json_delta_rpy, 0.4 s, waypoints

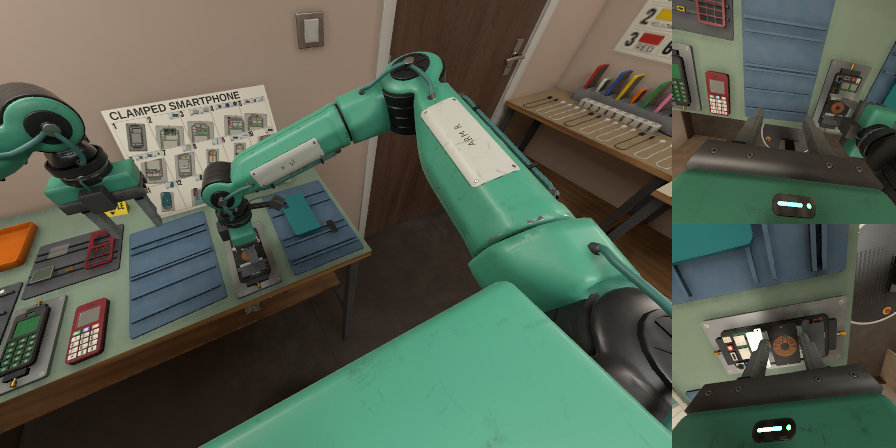R 548 -4 38, 0 0 -100, -100 0 0, 45. L 574 169 193, 0 0 -100, 0 -100 0, 58. Base. Camera 126 -34 552, 60 -29 -75, -44 -90 0

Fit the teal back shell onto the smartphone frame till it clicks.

{"right": {"position": {"x": 19.4, "y": -33.2, "z": 19.7}, "rotation": {"roll": -0.1, "pitch": 0.1, "yaw": 19.1}, "grip": 0.75}, "left": {"position": {"x": 0.2, "y": -0.9, "z": 0.1}, "rotation": {"roll": 0.2, "pitch": -0.2, "yaw": 0.0}}, "base": {"forward": -0.2, "left": -0.7, "turn_left": 0.0}}
